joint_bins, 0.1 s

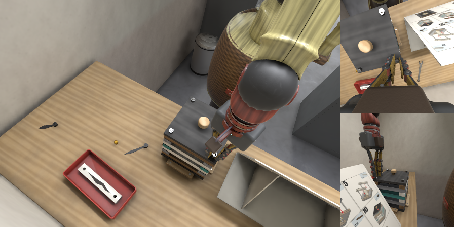R joints -8 12 34 96 0 37 -163, 548 75 200, -1 0 -100, 14 99 0, 12. Torso joints 358. Base. Camera 813 66 695, -48 -27 -83, -60 80 8

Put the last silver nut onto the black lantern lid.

128 129 128 128 128 128 128 13 128 128 128 128
